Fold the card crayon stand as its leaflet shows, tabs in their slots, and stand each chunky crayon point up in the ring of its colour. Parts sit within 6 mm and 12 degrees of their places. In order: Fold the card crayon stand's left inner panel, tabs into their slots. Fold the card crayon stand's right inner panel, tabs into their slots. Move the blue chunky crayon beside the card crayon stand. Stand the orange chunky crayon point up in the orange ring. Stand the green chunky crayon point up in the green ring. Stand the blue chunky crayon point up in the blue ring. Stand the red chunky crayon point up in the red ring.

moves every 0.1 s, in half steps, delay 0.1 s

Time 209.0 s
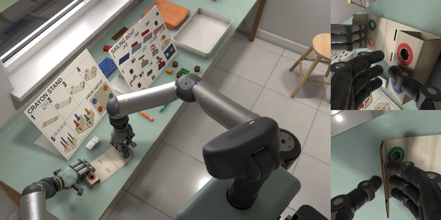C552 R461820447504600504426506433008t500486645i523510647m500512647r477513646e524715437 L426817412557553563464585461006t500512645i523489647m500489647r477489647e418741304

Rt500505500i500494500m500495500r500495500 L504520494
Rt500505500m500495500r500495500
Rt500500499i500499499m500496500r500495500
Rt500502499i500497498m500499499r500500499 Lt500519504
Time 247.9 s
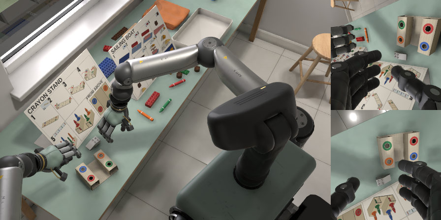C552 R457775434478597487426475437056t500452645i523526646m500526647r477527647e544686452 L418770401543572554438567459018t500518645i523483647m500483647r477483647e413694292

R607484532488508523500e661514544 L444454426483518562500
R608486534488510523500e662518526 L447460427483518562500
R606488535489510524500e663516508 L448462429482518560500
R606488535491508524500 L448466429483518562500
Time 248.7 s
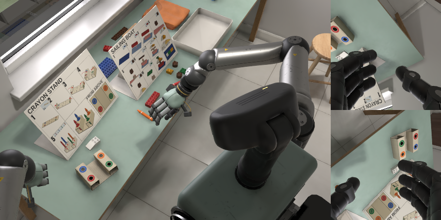C552 R502770448444580479434441453056t500452645i523526646m500526647r477527647e615691456 L392754370474591532405482476027t500523645i523478647m500478647r477478647e415677274

R598494530490510522500 L452486434485514556500e513502455
R588496527491508519500 L457490440487514551500
R569498523494506516500 L465496454489510540500
R548500516494504511500 L474500465492506527500
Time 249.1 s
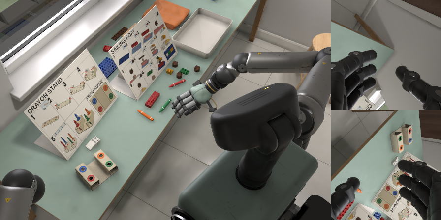C552 R523768455430568478441428462056t500452645i523526646m500526647r477527647e639690443 L381751356443577529419442491027t500523645i523478647m500478647r477478647e419678263

R525500509 L485500480496504517500
R510500502
hold
hold
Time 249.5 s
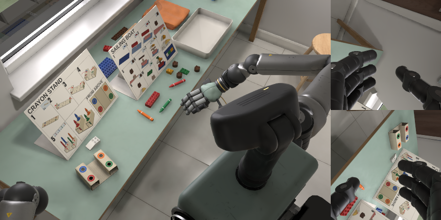C552 R530768457427564478445424465056t500452645i523526646m500526647r477527647e644689439 L377750352434569528427432496027t500523645i523478647m500478647r477478647e420681259

hold
hold
R498498496
L499498498
R498498496
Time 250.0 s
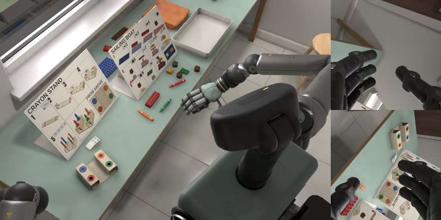C552 R530768457427564478444425465056t500452645i523526646m500526647r477527647e644689439 L377750352434569528427432496027t500523645i523478647m500478647r477478647e420681259

hold
hold
hold
B501499499
B506497495
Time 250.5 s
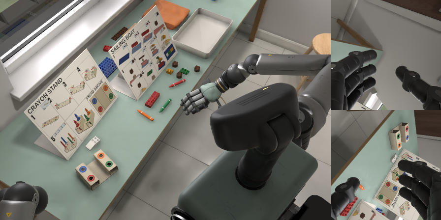C552 R529768457427564478444425465056t500452645i523526646m500526647r477527647e644689439 L377750352434569528427432496027t500523645i523478647m500478647r477478647e420681259

B512494489
B519490482
B525486476
B531483472
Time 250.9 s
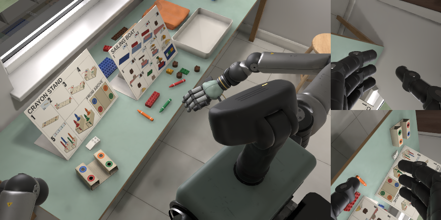C552 R532768462426565480443425467056t500452645i523526646m500526647r477527647e646689441 L376750362435569531427432498027t500523645i523478647m500478647r477478647e417681268

L503498503500500500500 B537481467
B542478462
B546475457
B549472454
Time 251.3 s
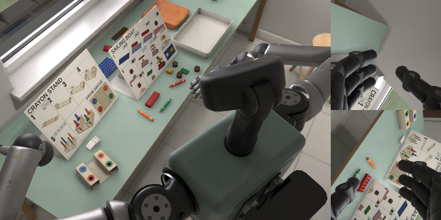C552 R542768481425564487440425473056t500452645i523526646m500526647r477527647e653689449 L377751397438569537427432506027t500523645i523478647m500478647r477478647e408681299

B552470450
B555468447
B557468446
B559467445
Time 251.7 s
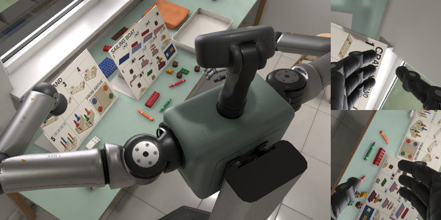C552 R560768506424565499437425482056t500452645i523526646m500526647r477527647e665689458 L384751447444569545429432516027t500523645i523478647m500478647r477478647e400681346

B559467445
B560466444
B558466445
B556467446
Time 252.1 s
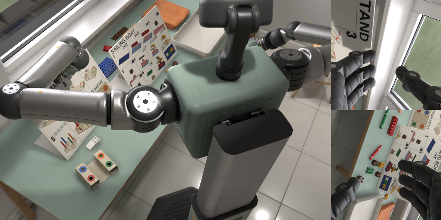C552 R584768532424565511435425493056t500452645i523526646m500526647r477527647e680689466 L401751503453569554432432528027t500523645i523478647m500478647r477478647e400681400

B554469449
B552471451
B548473455
B545475458
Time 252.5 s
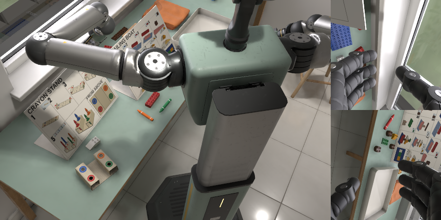C552 R611768552427564523434425503056t500452645i523526646m500526647r477527647e695689471 L426751552461569561438432538027t500523645i523478647m500478647r477478647e408681450

B540478462
B535482467
B529485473
B524487478
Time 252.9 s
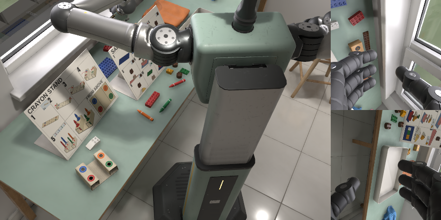C552 R633769563430564531435425511056t500452645i523526646m500526647r477527647e707689473 L449751585469569565443432545027t500523645i523478647m500478647r477478647e419681486

B518491484
B512494489
hold
hold
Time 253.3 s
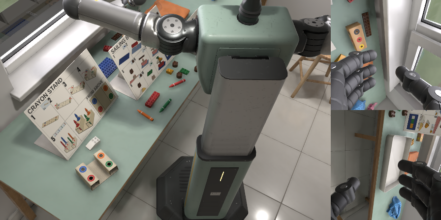C552 R643769568432564535436425514056t500452645i523526646m500526647r477527647e712689474 L461750599472569566445432548027t500523645i523478647m500478647r477478647e426681502

hold
hold
hold
hold
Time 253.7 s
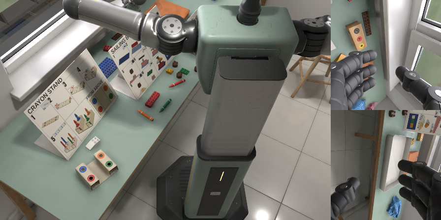C552 R643768567432564535436425514056t500452645i523526646m500526647r477527647e712689474 L460750598472569567445432548027t500523645i523478647m500478647r477478647e426681502

hold
hold
hold
hold
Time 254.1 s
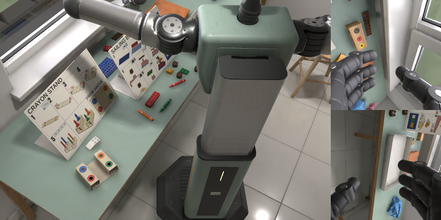C552 R643768568432564535436425514056t500452645i523526646m500526647r477527647e712689475 L461751599472569566445432548027t500523645i523478647m500478647r477478647e426681502

L476500484497496497500
L453502472491490495500
L432504459489484494500
L418504452488482492500
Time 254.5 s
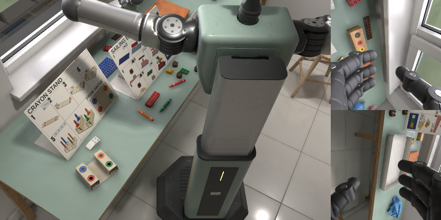C552 R643768568432564535436425514056t500452645i523526646m500526647r477527647e712689475 L455751596471572563442434548027t500523645i523478647m500478647r477478647e425681498

L410506447485480491500
L407506446484480489500
L407506446484480489500
L407508446485480491500
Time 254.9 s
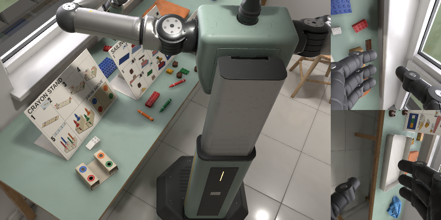C552 R643768567432564535436425514056t500452645i523526646m500526647r477527647e712689475 L437752585468580551431443546027t500523645i523478647m500478647r477478647e421684486

L409508446483480492500
L410512443483480490500
L412516442484480489500
L417522440487480490500
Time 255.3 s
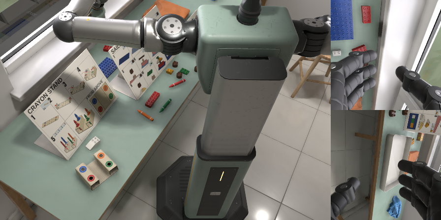C552 R643768568432564535436425514056t500452645i523526646m500526647r477527647e712689475 L416755574468588536421454541027t500523645i523478647m500478647r477478647e420687478

L422528436487478490500
L425536432486478488500
L436546432488480488500e503512481
L443554429488480488500e502514480
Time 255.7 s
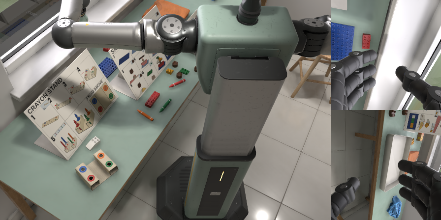C552 R643768567432564535436425514056t500452645i523526646m500526647r477527647e712689475 L399761560471593522412465532027t500523645i523478647m500478647r477478647e420688472

L450560430491482489500e501512482
L457566429493482488500e501510482
L461572430492484486500
L464572431492486486500
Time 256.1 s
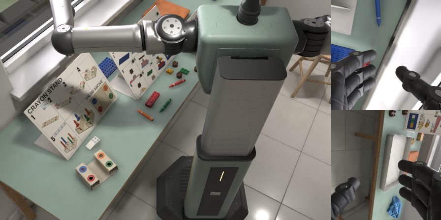C552 R643768568432564535436425514056t500452645i523526646m500526647r477527647e712689475 L388775545478597511405476521027t500523645i523478647m500478647r477478647e420691467

L470570441492490486500
L476570449492492486500
L484558463494496487500
L491544473496498491500
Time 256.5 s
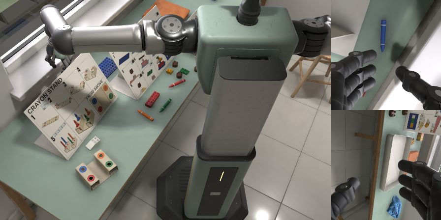C552 R643768567432564535436425514056t500452645i523526646m500526647r477527647e712689475 L381791532488599503402488514027t500523645i523478647m500478647r477478647e420691469

L497524484498500494500
hold
hold
hold
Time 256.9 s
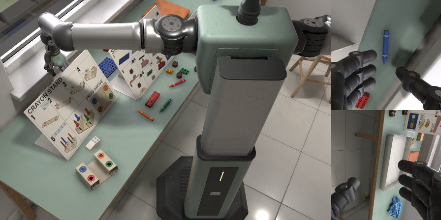C552 R643768568432564535436425514056t500452645i523526646m500526647r477527647e712689475 L380798528493600501401493514027t500523645i523478647m500478647r477478647e420691472

hold
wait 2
L502496499
hold
L502498499
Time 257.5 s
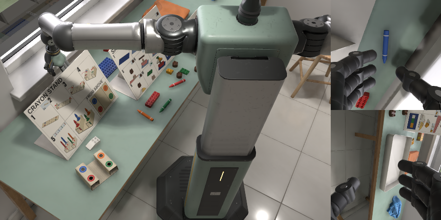C552 R643768568432564535436425514056t500452645i523526646m500526647r477527647e712689475 L380797528493600501401493514027t500523645i523478647m500478647r477478647e420691472

hold
L501502497
L501518497
L503536497
L507552495501498502500
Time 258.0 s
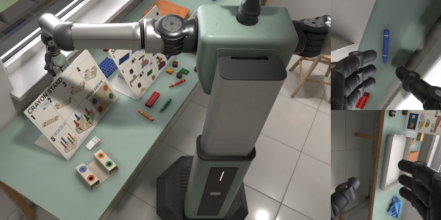C552 R643768568432564535436425514056t500452645i523526646m500526647r477527647e712689475 L380799528493600501401493514027t500523645i523478647m500478647r477478647e420691473

L507560495
L507564495501498502500
L505562496
L499560498501500502500e508524540
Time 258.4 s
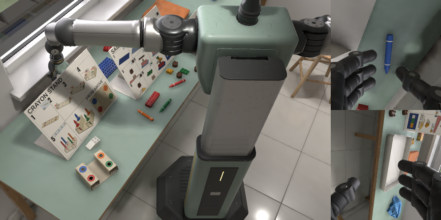C552 R643768568432564535436425514056t500452645i523526646m500526647r477527647e712689475 L381812528492600501401492512027t500523645i523478647m500478647r477478647e421692480

L494556502e508536540
L488546503
L488532507
L493516505
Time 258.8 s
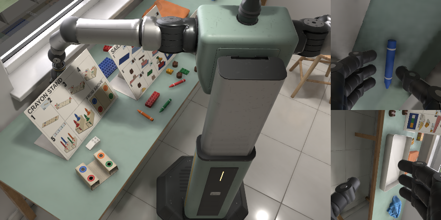C552 R643768568432564535436425514056t500452645i523526646m500526647r477527647e712689475 L380824528492600501401492512027t500523645i523478647m500478647r477478647e423698488

L497502499
hold
L501496497
hold
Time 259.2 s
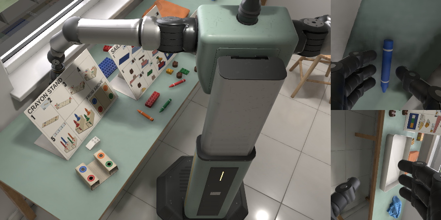C552 R643768568432564535436425514056t500452645i523526646m500526647r477527647e712689475 L378827529492600501401491512027t500523645i523478647m500478647r477478647e423700491

L498502501
L496506502
L497508499
L497508499
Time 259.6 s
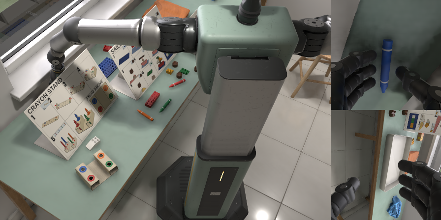C552 R643768568432564535436425514056t500452645i523526646m500526647r477527647e712689475 L378827529492600501401491512027t500523645i523478647m500478647r477478647e424701492

L499510498
L502510499
L502508499
L502498499
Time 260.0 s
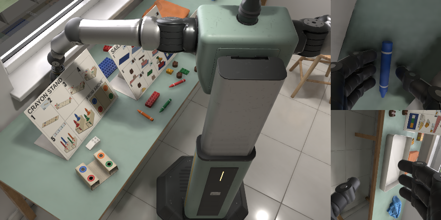C552 R643768568432564535436425514056t500452645i523526646m500526647r477527647e712689475 L378830529492600501401492512027t500523645i523479647m500478647r477478647e425703493

Li500499500
L497498499
hold
hold
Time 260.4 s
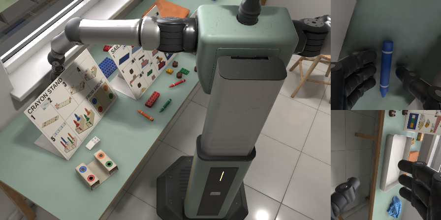C552 R643768568432564535436425514056t500452645i523526646m500526647r477527647e712689475 L378830529492600501401492512027t500523645i523478647m500478647r477478647e425703493

hold
Lt500496499i500502500m500503500r500502500
Lt500494499i500505500m500505500r500505500
Lm500505500
Lt500495500i500505500m500505500r500505500
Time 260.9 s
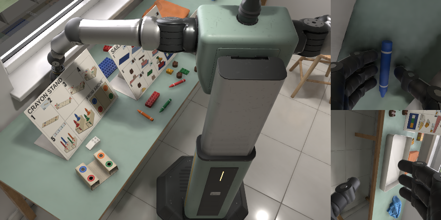C552 R643768568432564535436425514056t500452645i523526646m500526647r477527647e712689475 L378830529491600501401491512021t500520645i523481647m500482647r477481647e425703493

Lt500496500i500505500m500505500r500505500
Lt500496500i500505500m500505500r500505500
Lt500495500i500505500m500505500r500505500
Li500505500m500505500r500505500
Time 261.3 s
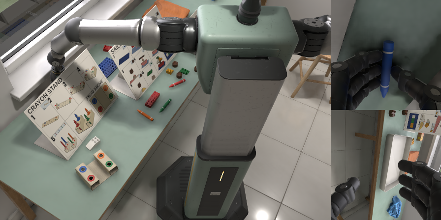C552 R643768568432564535436425514056t500452645i523526646m500526647r477527647e712689475 L378830529491600501401491512011t500516645i523486647m500487647r477487647e424703493

Lt500501500i500505500m500501500r500505500
Lt500497499i500501499m500502499r500501499
L502500499t500493497i500502498m500503498r500502498
Lt500490496m500504498
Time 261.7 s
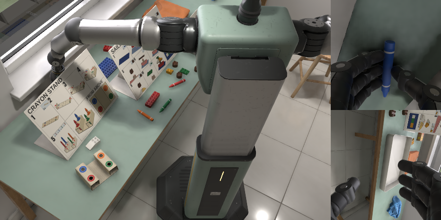C552 R643768568432564535436425514056t500452645i523526646m500526647r477527647e712689475 L378830529491600501401491512010t500516645i523489647m500489647r477489647e424703493

Lt500491497
Li500503499r500504499
Li500504499
Lm500505498
hold
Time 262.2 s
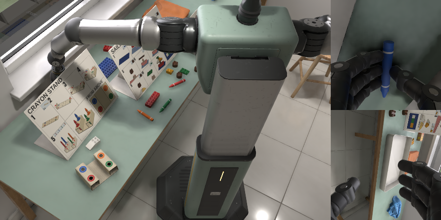C552 R643768568432564535436425514056t500452645i523526646m500526647r477527647e712689475 L378830529491600501401491512008t500514645i523488646m500488647r477488647e425703493

hold
L501500497
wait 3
L505488496
L509474492
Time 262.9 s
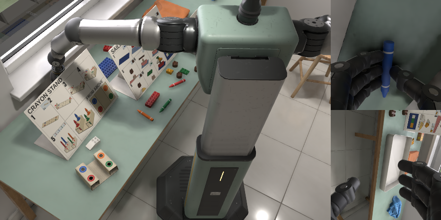C552 R643768568432564535436425514056t500452645i523526646m500526647r477527647e712689475 L378830529491600501401491512008t500514645i523488646m500488646r477488647e424703493

L513460490
L517452488
L516444491
L510444493
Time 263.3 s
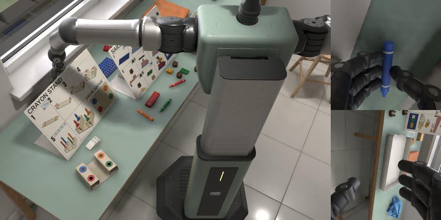C552 R643768567432564535436425514056t500452645i523526646m500526647r477527647e712689475 L381821527491600501401491512008t500514645i523488646m500488646r477488647e422697486

L503464497
L501488497
hold
hold
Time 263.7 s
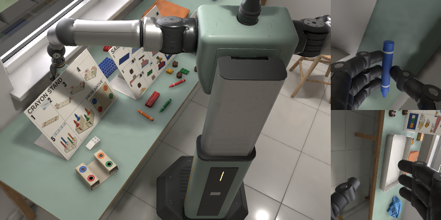C552 R643768568432564535436425514056t500452645i523526646m500526647r477527647e712689475 L382815527491600501401491513008t500514645i523488646m500488646r477488647e421693480

L502468506501500502500
L503434512502500506500
L503410518504500509500
L508398523504500509500
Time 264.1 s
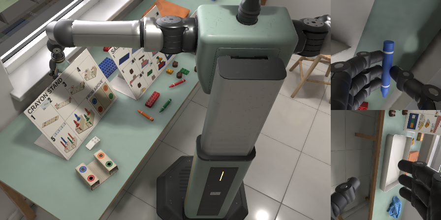C552 R643768568432564535436425514056t500452645i523526646m500526647r477527647e712689475 L382806529489599502401488512008t500514645i523488646m500488646r477488647e420691476

L512394532505502511500
L517396540505508511500
L526400550507512512500
L532406558508516514500m500504499
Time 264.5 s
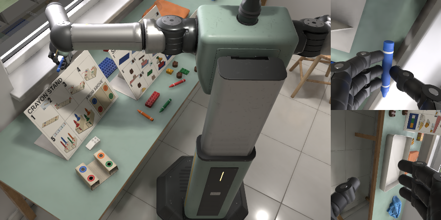C552 R643768568432564535436425514056t500452645i523526646m500526647r477527647e712689475 L384783537481598507403480516008t500514645i523488646m500488646r477488647e420687468

L536412563508520514500
L541418565508522514500
L547422569509526516500
L553428568509530516500
